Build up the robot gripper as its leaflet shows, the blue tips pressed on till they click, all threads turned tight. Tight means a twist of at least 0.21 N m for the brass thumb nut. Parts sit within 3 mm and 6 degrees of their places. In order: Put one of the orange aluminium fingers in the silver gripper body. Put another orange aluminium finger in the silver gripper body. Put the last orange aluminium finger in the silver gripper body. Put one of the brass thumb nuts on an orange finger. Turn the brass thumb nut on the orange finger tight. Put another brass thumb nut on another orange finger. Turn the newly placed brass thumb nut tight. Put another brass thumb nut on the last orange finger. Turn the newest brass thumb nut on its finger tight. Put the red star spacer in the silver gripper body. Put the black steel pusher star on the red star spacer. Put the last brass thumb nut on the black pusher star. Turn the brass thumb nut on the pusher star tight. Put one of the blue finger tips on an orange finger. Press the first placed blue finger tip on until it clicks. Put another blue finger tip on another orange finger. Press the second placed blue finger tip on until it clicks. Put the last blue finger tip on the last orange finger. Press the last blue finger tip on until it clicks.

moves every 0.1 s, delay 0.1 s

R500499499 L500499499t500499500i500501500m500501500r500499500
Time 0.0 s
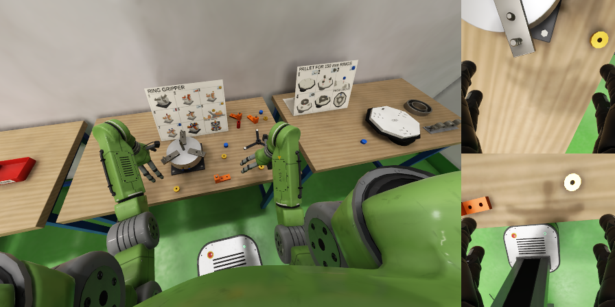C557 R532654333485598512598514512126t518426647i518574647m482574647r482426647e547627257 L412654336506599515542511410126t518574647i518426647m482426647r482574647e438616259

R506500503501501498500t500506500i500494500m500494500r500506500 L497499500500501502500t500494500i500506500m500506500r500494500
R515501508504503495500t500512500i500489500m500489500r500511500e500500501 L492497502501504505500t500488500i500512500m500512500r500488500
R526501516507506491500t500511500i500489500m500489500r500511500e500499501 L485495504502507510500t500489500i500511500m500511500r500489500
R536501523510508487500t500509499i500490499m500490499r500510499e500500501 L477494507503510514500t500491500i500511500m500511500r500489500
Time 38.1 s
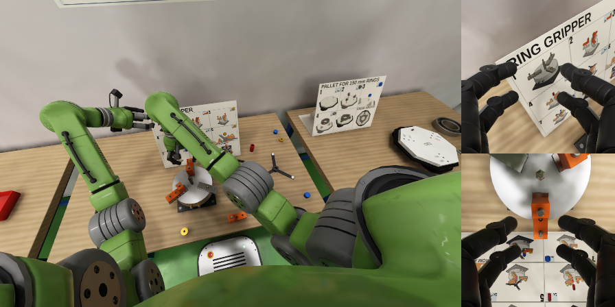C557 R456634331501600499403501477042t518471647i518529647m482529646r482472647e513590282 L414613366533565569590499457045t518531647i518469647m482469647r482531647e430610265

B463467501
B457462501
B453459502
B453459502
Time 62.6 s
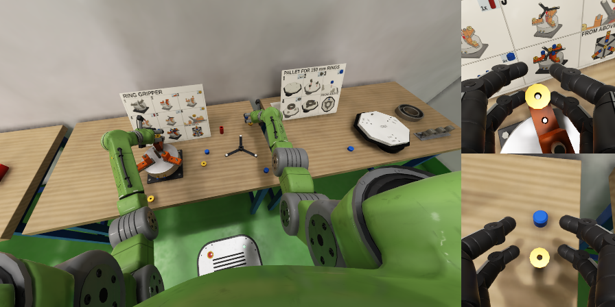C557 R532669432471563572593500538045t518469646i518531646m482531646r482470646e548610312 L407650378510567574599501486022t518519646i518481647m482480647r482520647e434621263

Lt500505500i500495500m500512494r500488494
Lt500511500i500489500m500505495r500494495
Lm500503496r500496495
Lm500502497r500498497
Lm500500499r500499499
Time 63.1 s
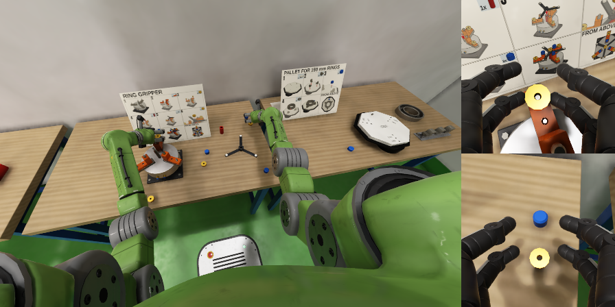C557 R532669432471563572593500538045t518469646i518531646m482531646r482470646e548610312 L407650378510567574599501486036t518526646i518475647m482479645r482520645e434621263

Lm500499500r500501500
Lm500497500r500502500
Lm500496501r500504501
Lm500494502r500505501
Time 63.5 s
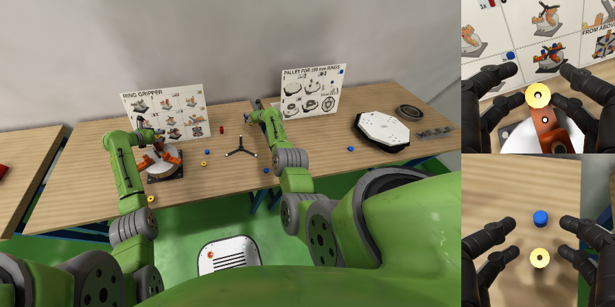C557 R532669432471563572593500538045t518469646i518531646m482531646r482470646e548610312 L407650378510567574599501486043t518530646i518470647m482478644r482522644e434621263

Lm500494502r500506502
Lr500505502
hold
hold
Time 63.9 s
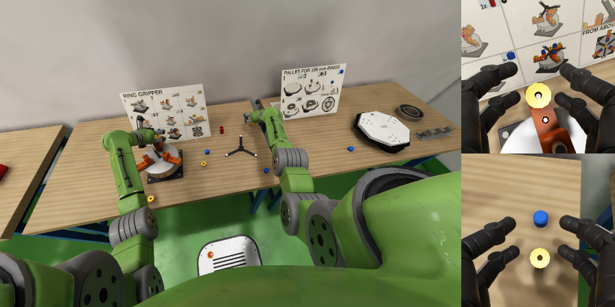C557 R532669432471563572593500538045t518469646i518531646m482531646r482470646e548610312 L407650378510567574599501486043t518530646i518470647m482471646r482528646e434621263

hold
hold
L501500499
hold
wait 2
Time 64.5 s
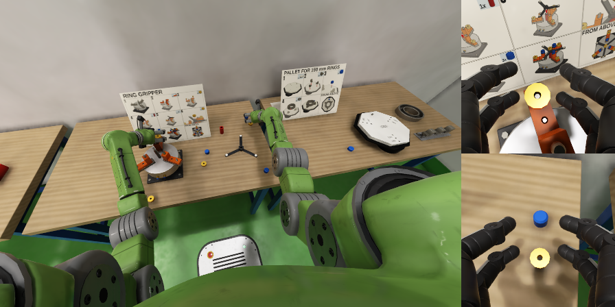C557 R532669432471563572593500538045t518469646i518531646m482531646r482470646e548610312 L407651378510567574599501486043t518530646i518470647m482471646r482530647e434621263

L500490499498500500500
L500483499496500500500t500498500i500503500m500502500r500497500
L500486499491500501500t500492500i500509500m500507500r500492500
L500493499486500502500t500489500i500512500m500511500r500488500
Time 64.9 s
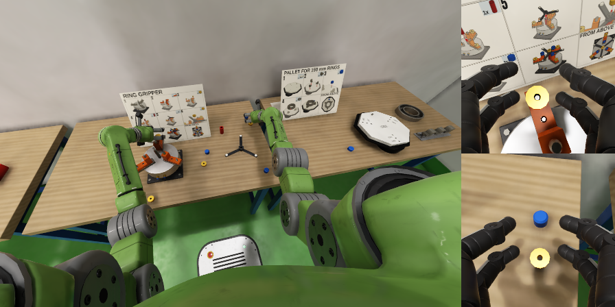C557 R532669432471563572593500538045t518469646i518531646m482531646r482470646e548610312 L407647378510569572599500486043t518529646i518471647m482471646r482529647e434619265

L501497500483500502500t500498500i500505499m500503500r500496499
L501498500482500502500t500488496i500519493m500518494r500481493
L500497499482500503500t500496500i500503500m500503500r500497500
L500497499483500503500m500501502
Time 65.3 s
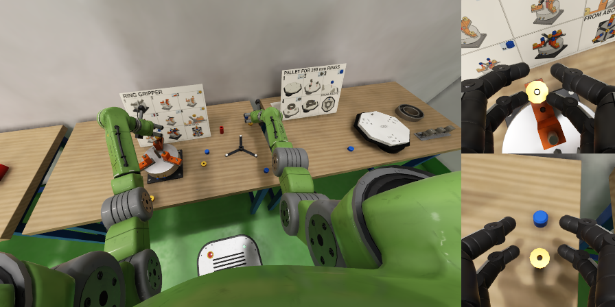C557 R532669432471563572593500538045t518469646i518531646m482531646r482470646e548610312 L407646378508584554599499486021t518520645i518483645m482481645r482518645e432610274

L500497499483500503500t500494499i500509498m500509498r500492498
L501498499483500502500t500501501i500497501m500499501r500502501
L500498499483500502500
L500498499483500503500
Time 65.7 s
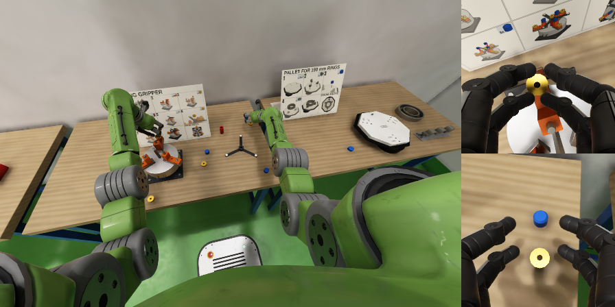C557 R532669432471563572593500538045t518469646i518531646m482531646r482470646e548610312 L407646377505595531599499486007t518513645i518490644m482489644r482511644e430599286

L501498499484500503500m500497501
L501498499486500503500
L500498499489500502500
L500498498492500501500
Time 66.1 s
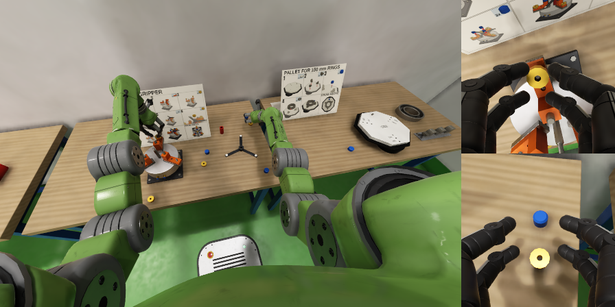C557 R532669432471563572593500538045t518469646i518531646m482531646r482470646e548610311 L407646376501600505599500486019t518517647i518483646m482483646r482517646e429586298

L500499497496500501500
hold
hold
hold
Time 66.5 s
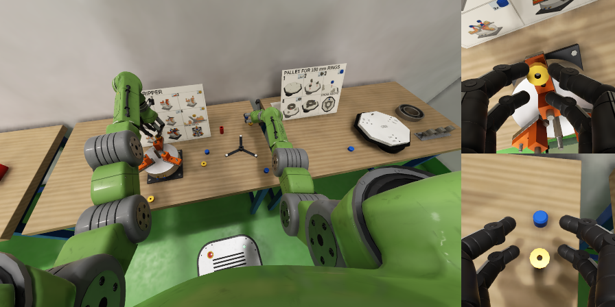C557 R532669432471563572593500538045t518469646i518531646m482531646r482470646e548610311 L407646376500600499599500486019t518517647i518483646m482483646r482517646e429582302

hold
L500499498501497500500
L500499498501482500500
L500499498500465500500
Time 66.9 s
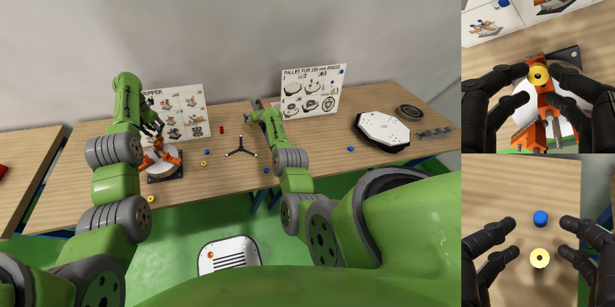C557 R532669432471563572593500538045t518469646i518531646m482531646r482470646e548610311 L407646376500600500599500487019t518517647i518483646m482483646r482517646e429582301

L500499498500457500500
L500499498500456500500
L500499498500456500500
L500500498500459500500
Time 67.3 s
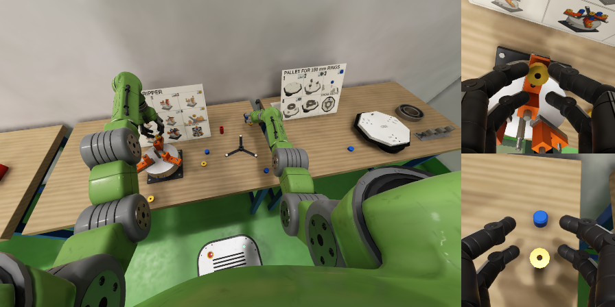C557 R532669432471563572593500538045t518469646i518531646m482531646r482470646e548610312 L407646376500600500590500544019t518517647i518483646m482483646r482517646e429579302

L501506498501474500500
L501512498t500497500i500502500m500502500r500498500
L500514498500499500500t500495500i500505500m500505500r500496500
L500512498t500495500r500496500
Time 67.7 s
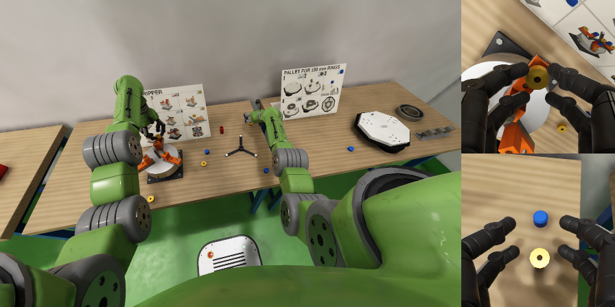C557 R532669432471563572593500538045t518469646i518531646m482531646r482470646e548610312 L407649376500600501566500575016t518516647i518483646m482484647r482516646e429580301

L500507498t500499500i500501500m500501500r500499500
Lt500493498i500509497m500509497r500491497
Lt500489495i500516493m500516493r500484493
Lt500488494i500517492m500519491r500482492
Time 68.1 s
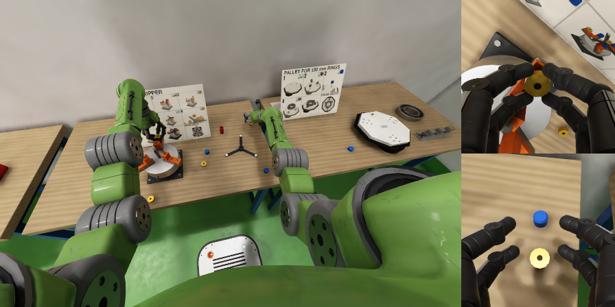C557 R532669432471563572593500538045t518469646i518531646m482531646r482470646e548610311 L407652376500600500566500575004t518510646i518490645m482489646r482511645e429582302

L500499498500504500500t500496498i500507497m500508497r500493497
L500498499500523500500t500498499i500504498m500505498r500495498
L500498499501543500500t499499500i500504499m500504499r500496499
L500499498501553500500
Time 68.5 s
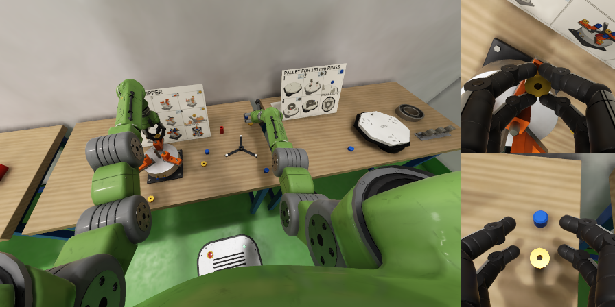C557 R532669432471563572593500538045t518469646i518531646m482531646r482470646e548610312 L407652376500600500581500558001t519507645i518491645m482491645r482509645e429583302

L500499498500555500500i500505498m500506498r500494498
L501499499500555500500
L501499499500554500500i500503498m500504498r500495498
L500499498501555500500t500499500i500502500m500502499r500497499
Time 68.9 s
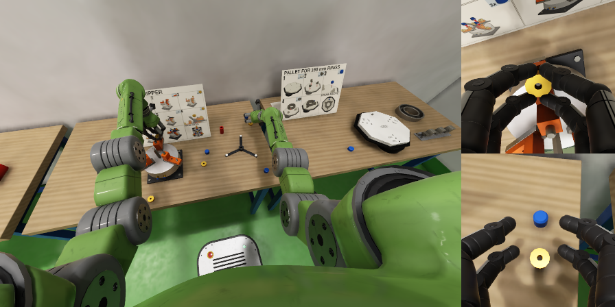C557 R532669432471563572593500538045t518469646i518531646m482531646r482470646e548610312 L407652376500600500600500491001t519508645i518491645m482491645r482510645e429586302

L500499498501555500500t500501500i500501500m500501499r500498499
L500499498500555501500i500501500
L501499498500555501500i500500499m500501500r500499500
L501499498500555500500i500501499m500501499r500498499
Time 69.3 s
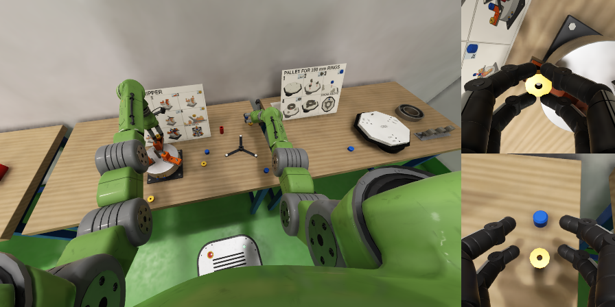C557 R532669432471563572593500538045t518469646i518531646m482531646r482470646e548610312 L406652376500600500553500415003t519509645i518490645m482491645r482511646e429590301

L500499498500554500500t500497499i500504498m500504498r500495498
L500499498500555500500t500496499i500506498m500506497r500493497
L500499498500555500500t499495498i500508497m500508497r500491497
L500499498500554500500
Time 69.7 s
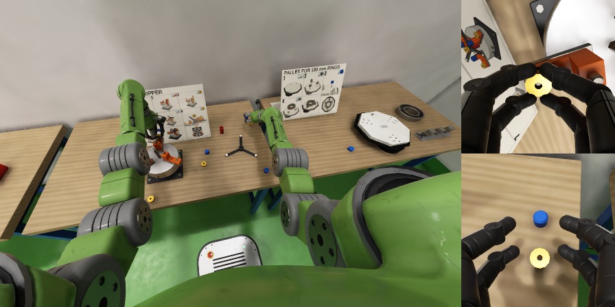C557 R532669432471563572593500538045t518469646i518531646m482531646r482470646e548610312 L407652376500600500474500403001t519508645i518491645m482491645r482510645e429593301

L500499499500554500500t499497499i500506498m500506498r500493498
L500499499500555500500t500499499i500504498m500504498r500495498
L500499498501555500500i500502499m500502499r500497499
L500499498501555500500t499500500i500501500m500501500r500498499
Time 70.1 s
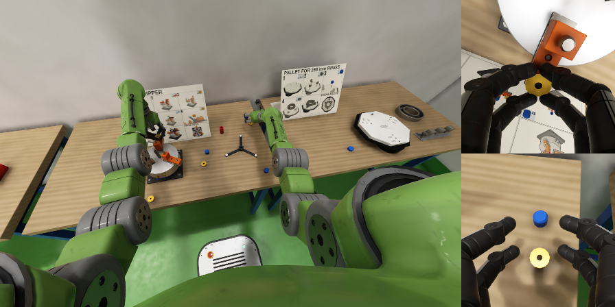C557 R532669432471563572593500538045t518469646i518531646m482531646r482470646e548610312 L406652376500600500412500452002t519508645i518491645m482492645r482510646e429595302

L500499498500555501500i500502499
L500499499500555501500t499498499i500504498m500504498r500496498
L501500499500555500500t500498499m500504498
L501499499500555500500t500499500i500503499m500503499r500497499
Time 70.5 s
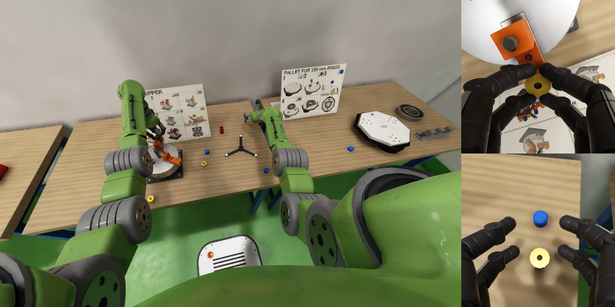C557 R532669432471563572593500538045t518469646i518531646m482531646r482470646e548610312 L406652376500600500405500532002t519508645i518490645m482491645r482510645e429598302

L500499499500554500500t500498499i500504498m500504498r500495498
L500499498501555500500t499497499i500506498m500505498r500494498
L500499498501555500500t499498499i500505498r500495498
L500499498500554501500m500504498
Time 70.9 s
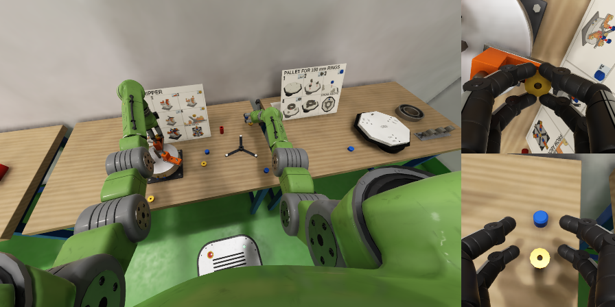C557 R532669432471563572593500538045t518469646i518531646m482531646r482470646e548610312 L407652376500600501459500591001t519508645i518490645m482491645r482509645e429599302

L501499498500551501500r500496498
L500499498500532500500t500501500i500502499m500501499r500499499
L500499499500512500500t500506501i500496501m500496501r500504501
Lt500509502i500493502m500492502r500507502e500506502
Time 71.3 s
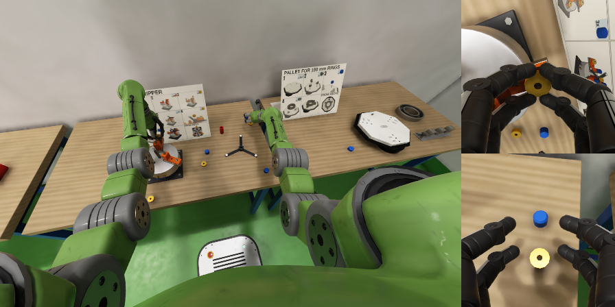C557 R532669432471563572593500538045t518469646i518531646m482531646r482470646e548610312 L406652376500600500516500599003t519509645i518490645m482490645r482510645e429601302

Lt499508502i500493502m500492502r500508502
Li500494501m500493501e498507501
L500500497i500498500m500493501r500502500
hold
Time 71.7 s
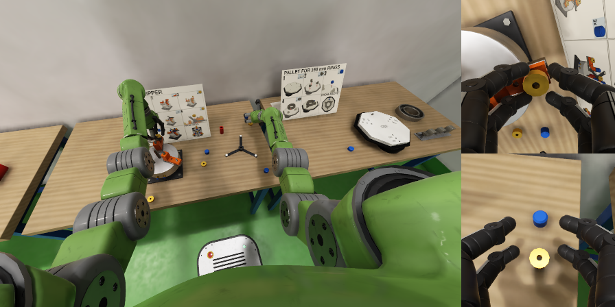C557 R532669432471563572593500538045t518469646i518531646m482531646r482470646e548610311 L406652376500600500517500599018t518517647i518483647m482486646r482517647e429600302

L500499496500499500500m500493501
L500497496500492499500
L500496497501482499500m500493501
L500496497501465500500
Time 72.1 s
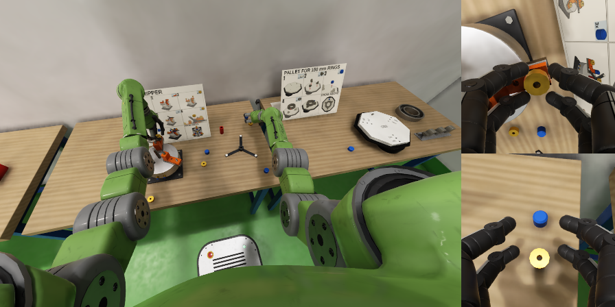C557 R532669432471563572593500538045t518469646i518531646m482531646r482470646e548610311 L406652376500600500512500599019t518518647i518482647m482484646r482517647e429600302

L501498497500451500500
L501499498500446500500m500497501
L501499498500445500500m500502500
L501500498500444500500m500504500
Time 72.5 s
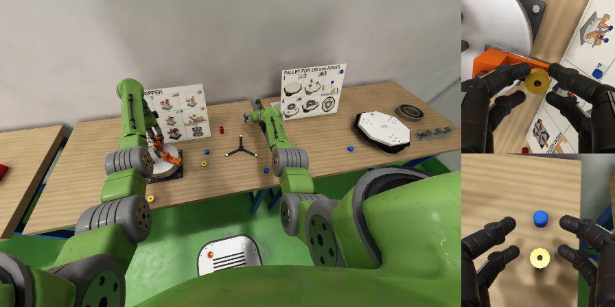C557 R532669432471563572593500538045t518469646i518531646m482531646r482470646e548610311 L406651376500600501441499581016t518518647i518485646m482478647r482517647e429599302

L501500498500444499500i500496501
L501499498500444499500
L500498498500444500500
L500498498500444500500
